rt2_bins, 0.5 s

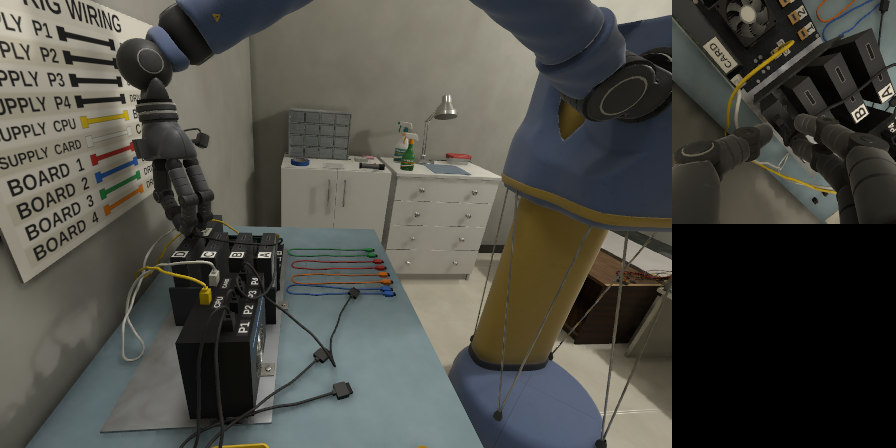R 253 -1132 986, 13 16 -98, 60 78 21, 22, tips 0 -24 177, 15 20 178, -15 20 178. Base. Camera 787 -901 1231, -91 9 -41, 7 100 7

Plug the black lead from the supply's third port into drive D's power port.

0 127 127 126 128 128 128 224 128 128 128 128 128 128 128 128 128 128 128 128
